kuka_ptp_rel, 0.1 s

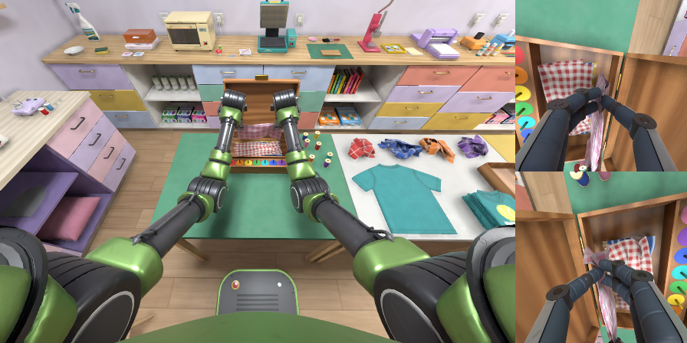R joints -12 44 73 -13 -66 -165, 795 -104 945, 20 0 -98, -98 6 -20, 0, tips 0 -5 145, 12 5 147, -12 4 146. L joints -13 44 72 -12 -66 -165, 794 86 945, 20 0 -98, 98 3 20, 0, tips 0 7 146, 12 -8 147, -12 -10 147. Torso joints 538. Base. Head 0 55. Camera 108 0 1532, 57 0 -82, 0 -100 0

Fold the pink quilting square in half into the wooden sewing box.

R: PTP_REL {A1 0.06, A2 0.87, A3 -2.21, A4 -0.10, A5 1.33, A6 0.27}
R: GRIP(0.4)
L: PTP_REL {A1 0.04, A2 0.79, A3 -1.93, A4 -0.10, A5 1.13, A6 0.24}
